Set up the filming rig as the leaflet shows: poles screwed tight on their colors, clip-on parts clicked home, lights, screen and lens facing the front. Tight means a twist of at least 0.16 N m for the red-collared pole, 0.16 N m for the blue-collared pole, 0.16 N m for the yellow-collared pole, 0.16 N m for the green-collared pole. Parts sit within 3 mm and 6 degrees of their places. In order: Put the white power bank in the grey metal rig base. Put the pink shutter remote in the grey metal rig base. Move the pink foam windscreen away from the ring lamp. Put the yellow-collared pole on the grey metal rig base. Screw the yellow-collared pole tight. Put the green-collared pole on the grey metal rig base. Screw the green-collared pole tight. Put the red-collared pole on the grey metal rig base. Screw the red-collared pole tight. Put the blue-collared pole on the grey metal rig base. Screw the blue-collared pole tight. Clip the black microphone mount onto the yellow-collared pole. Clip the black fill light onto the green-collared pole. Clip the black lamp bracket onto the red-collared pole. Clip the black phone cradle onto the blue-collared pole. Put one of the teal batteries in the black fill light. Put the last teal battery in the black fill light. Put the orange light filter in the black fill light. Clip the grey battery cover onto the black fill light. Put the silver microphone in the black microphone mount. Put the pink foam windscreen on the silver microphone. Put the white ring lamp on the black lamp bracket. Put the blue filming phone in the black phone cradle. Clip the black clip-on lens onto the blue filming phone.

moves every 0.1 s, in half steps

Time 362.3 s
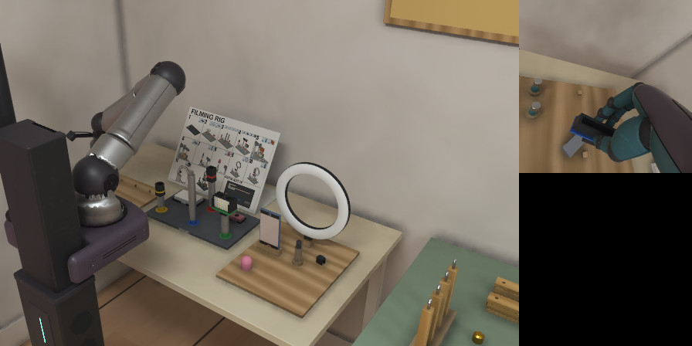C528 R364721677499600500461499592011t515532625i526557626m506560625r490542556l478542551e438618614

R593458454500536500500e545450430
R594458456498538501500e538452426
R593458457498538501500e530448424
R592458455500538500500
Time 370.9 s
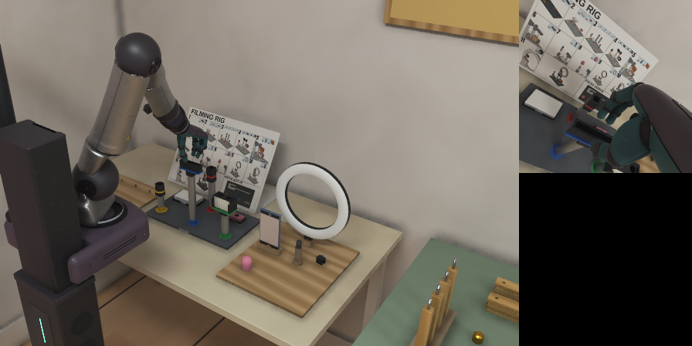C528 R448690639498600504559498581031t515524624i524569625m506570625r490540566l479539560e433582545

hold
hold
R488488502t500499500i500501500m500501500
R473478505500498500500
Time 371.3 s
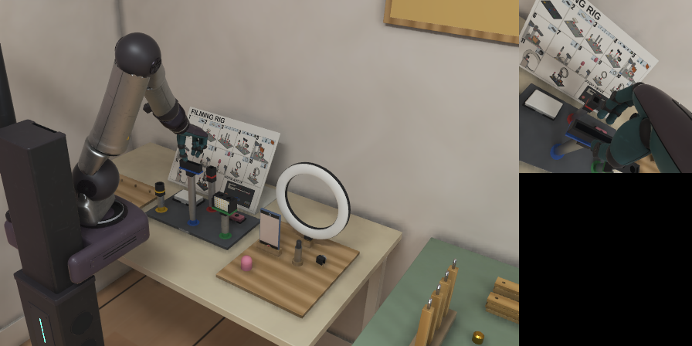C528 R447689639498600504559498581031t515524624i524570625m506570625r490540566l479539560e433582545

R450480512
R430492521500496500500
R405510529500494500500
R393522533497492499500
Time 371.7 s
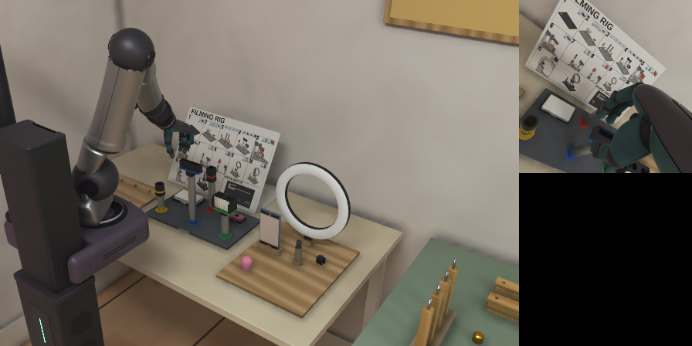C528 R437688642498600504558498582032t515523624i524570625m506571625r490540566l479539560e429581548

R383530535498492501500
R381532536500492500500
R379534535500490500500
R379536535499488498500
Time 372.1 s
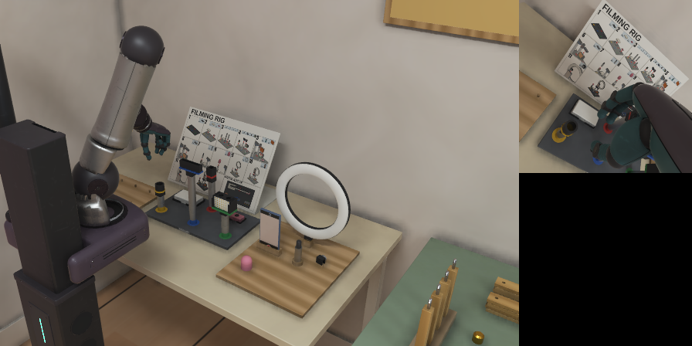C528 R414694650498600503553498585032t515523624i524570625m506571625r490540566l479539560e432583563

R379536535499488498500
R380536537500488500500e510546623
R379536535500488500500e496550623
R379536535500488500500e482552622
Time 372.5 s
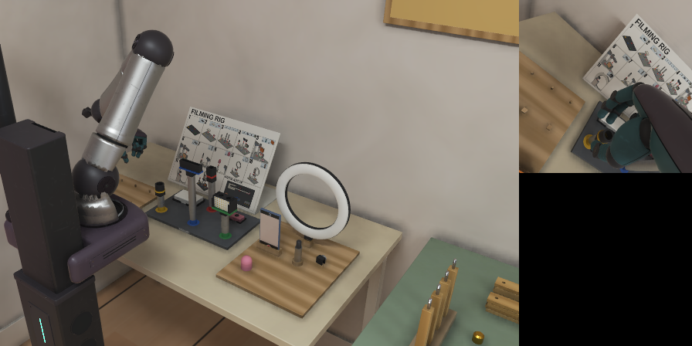C528 R393701657499600502547499589032t515523624i524570625m506571625r490540566l479539560e434590584

R379536535499488498500e467554616
R379534535499488498500e456556611
R381534535499488498500
R381534535500490500500
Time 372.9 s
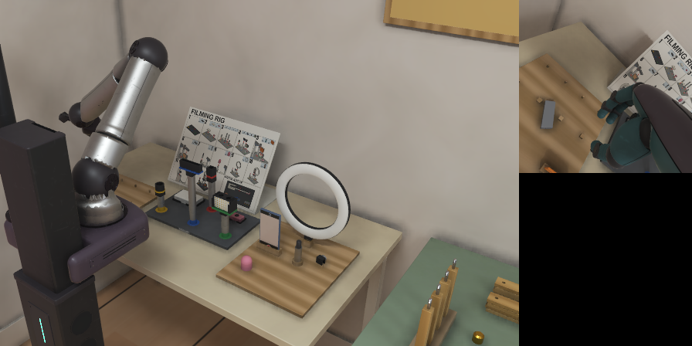C528 R373707664500600501540499592032t515523624i524570625m506571625r490540566l479539560e428600603

R381536535500490500500
R381536535500490500500
R381538535500488500500
R382540534500490500500
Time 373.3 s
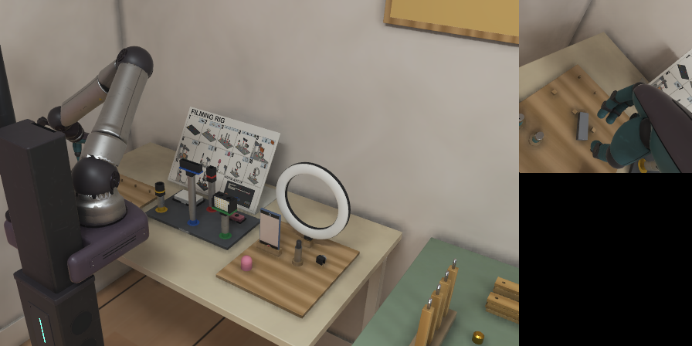C528 R352714670500600500534500594032t515523624i524570625m506571625r490540566l479539560e415610618

R386544532500492500500
R394548530500492500500
R407552525
R423554521500494500500e435568536
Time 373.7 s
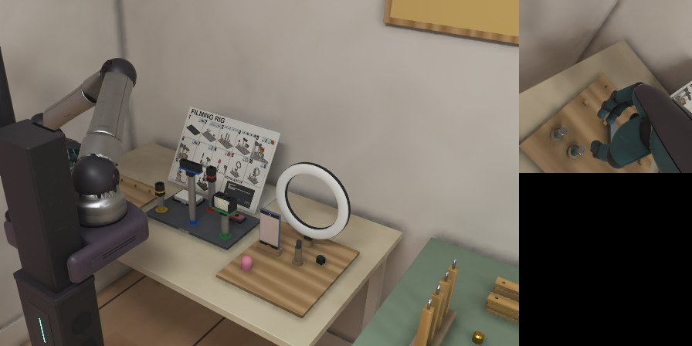C528 R334723676500600500530500595032t515523624i524570625m506571625r490540566l479539560e401621627

R443554516e449562528
R458554510
R476546506
R487536500
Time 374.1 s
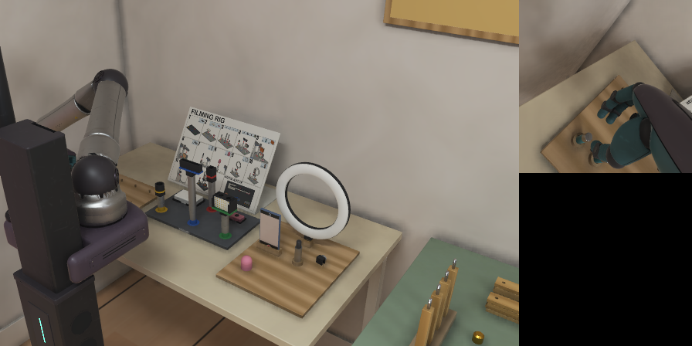C528 R327732678500600499529501596032t515523624i524570625m506571625r490540566l479539560e393630631

R495522498
R499510498
hold
hold
hold
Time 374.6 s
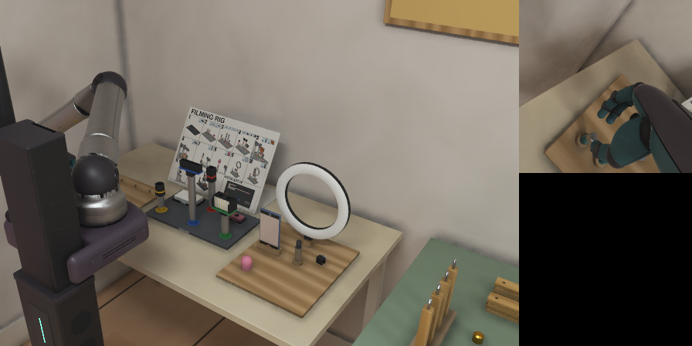C528 R326734678500600500529500596032t515523624i524570625m506571625r490540566l479539560e392632632

R502508495
R504520491
R503530489
R503534492
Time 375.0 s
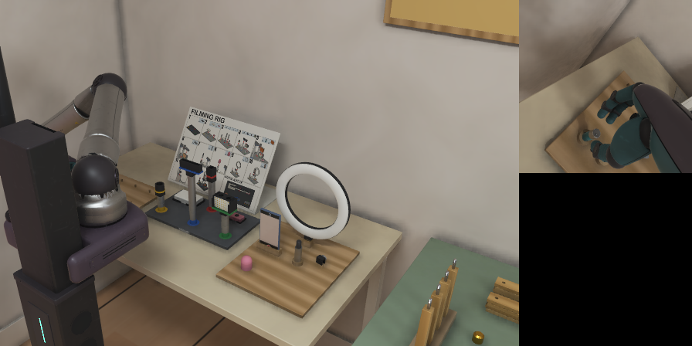C528 R327738677500600500529500596032t515523624i524570625m506571625r490540566l479539560e392634632

R500530496
R501526497
hold
R501506497
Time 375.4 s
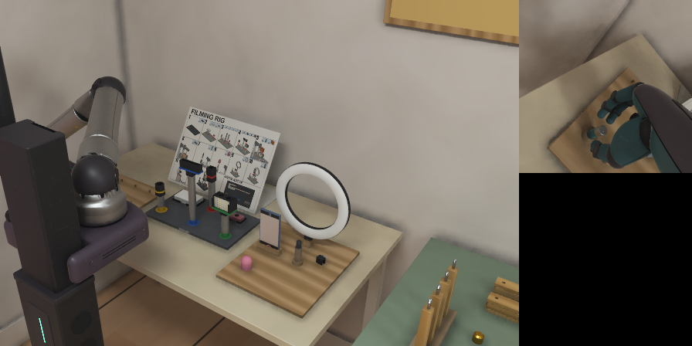C528 R327742677500600500529500596032t515523624i524570625m506571625r490540566l479539560e390637633

hold
Rt500505500i499495500m500495500
hold
Ri500495500m500495500
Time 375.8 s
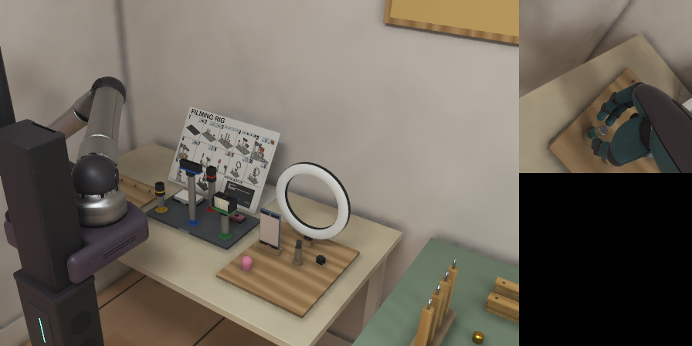C528 R327742677500600500529500596025t515527624i523567625m506567625r490540566l479539560e390637633

Rt500504500i500495500m500495500
Rt500504500i500495500m500495500
Rt500504500i500495500m500495500
Rt500504500i500495500m500495500
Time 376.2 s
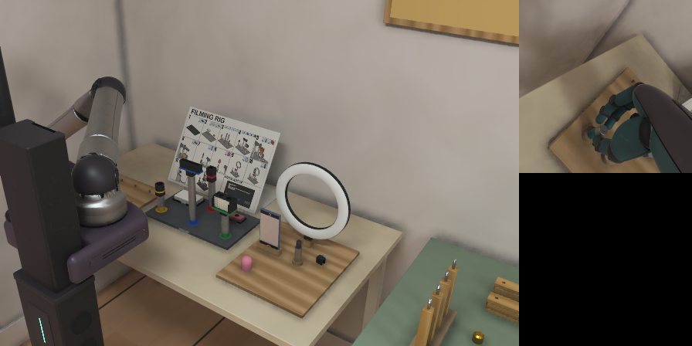C528 R327742677500600500529500596014t515532624i524560625m506560625r490540566l479539560e390637633

Rt500504500i500495500m500495500
Rt500504500i500495500m500495500
Rt499500500i500494500m500495500
Rt500503499i500498499m500499499
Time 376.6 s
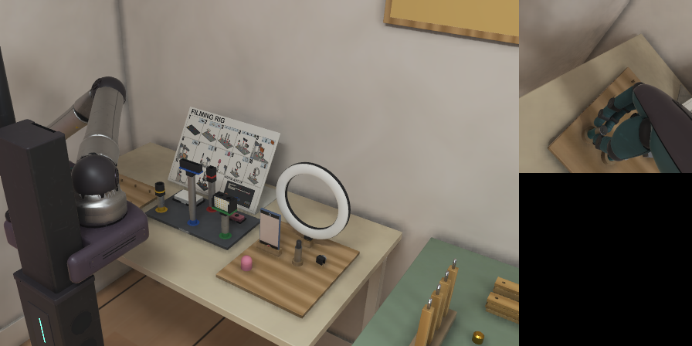C528 R327742677500600500529500596008t515532625i524555626m506556626r490540566l479539560e390637633

Rt501508497i499498498m500498498r500500499l500501499
Rt502514496i499497498m500496497r500500497l501500497
Rt501514496i499495498m500494497l501500497
Rt501512496r500500497l501501497
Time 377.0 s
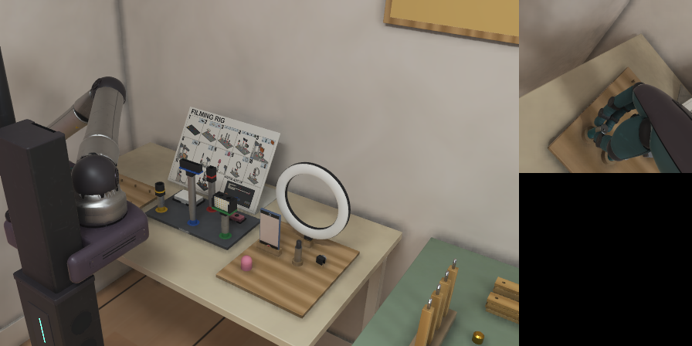C528 R327742677500600500529500596006t516536624i524556625m506557625r490540563l479539557e390637633

R501492497i498493498r500500497l501500497
R501486497r500500497l500500498
R501478497r500500497l500500498
R499472498
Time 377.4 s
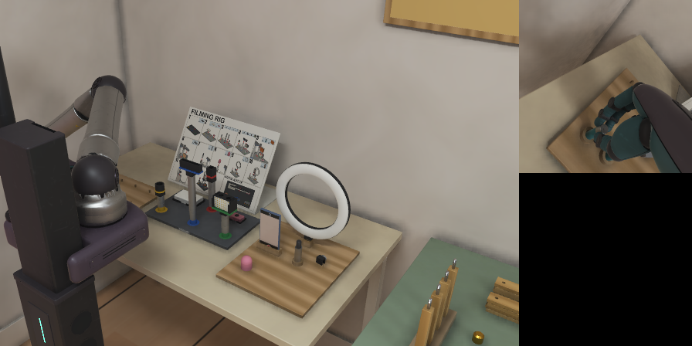C528 R327740677500600500529500596006t515535624i524556626m506557625r490540560l479540554e391636633

R499466498r500501497l500501498
R499462498
R501466497
R501472497r499501499l500501499
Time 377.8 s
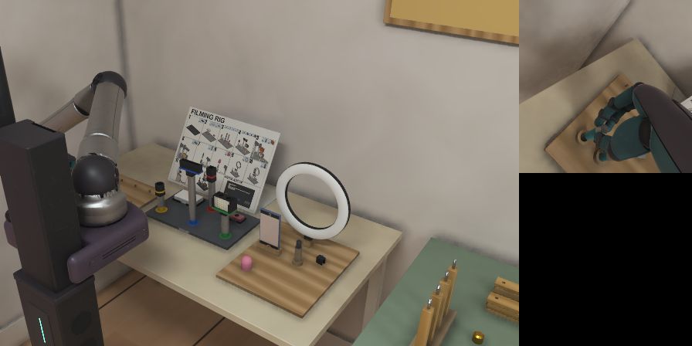C528 R327734677500600500529500596006t515535624i524556626m506557625r490541557l479540552e392632631

R501482497
hold
Rr500501499l500501499
hold
hold
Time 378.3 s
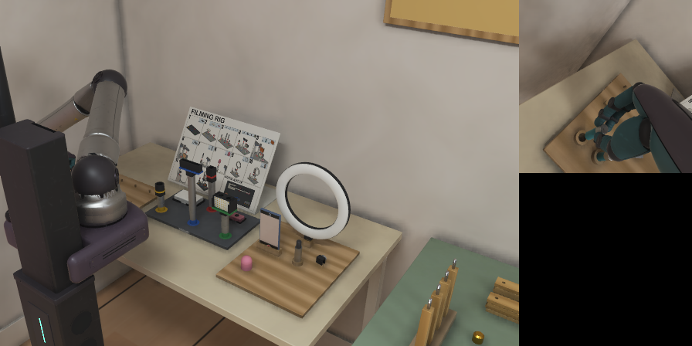C528 R327733677500600500529500596006t515535624i524556626m506557625r490542556l478542551e392631631

R504480498
R505460497
R514436493
R525424487502500499500
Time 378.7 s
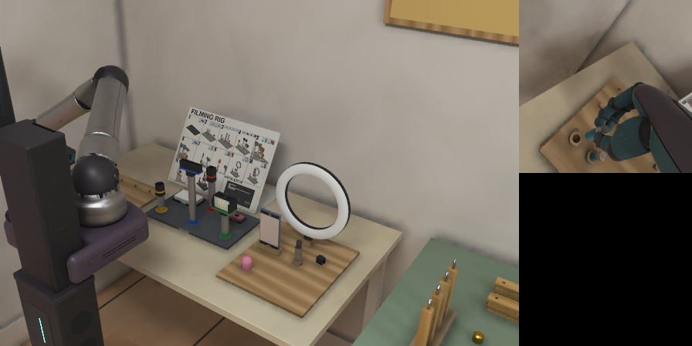C528 R328726677500600500529500596006t515535624i524556626m506557625r490542556l478542551e394627630

R544412480e551438472
R561406473500502500500
R580408468500504500500
R593416463500504500500
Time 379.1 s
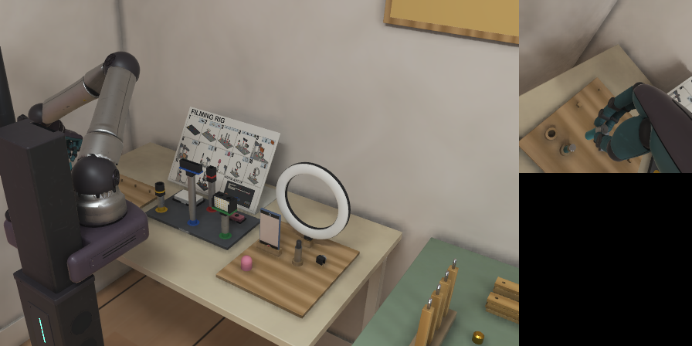C528 R339710673500600501530499595006t515535624i524556626m506557625r490542556l478542551e404615623

R602428459500504500500
R608436456500506500500
R611444454500506500500
R615450452500508500500
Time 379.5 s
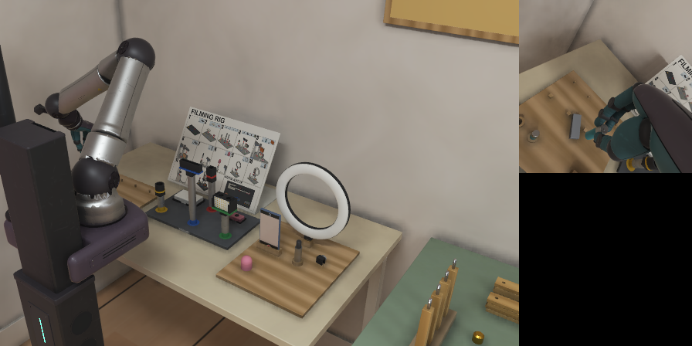C528 R357699665499600501533499594006t515535624i524556626m506557625r490542556l478542551e418602610

R617456451500508500500e570444401
R618460453500508500500
R618462453499508498500
R619462452499508498500
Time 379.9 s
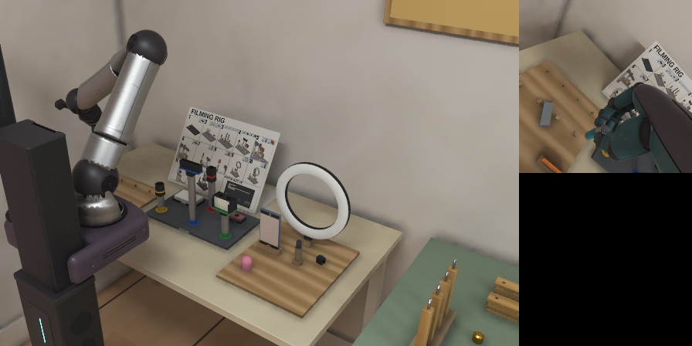C528 R378693658500600501538499592006t515535624i524556626m506557625r490542556l478542551e429592591

R618464450502508499500
R618464450502508499500e521460366
R617466451500508500500
R616466454500508500500
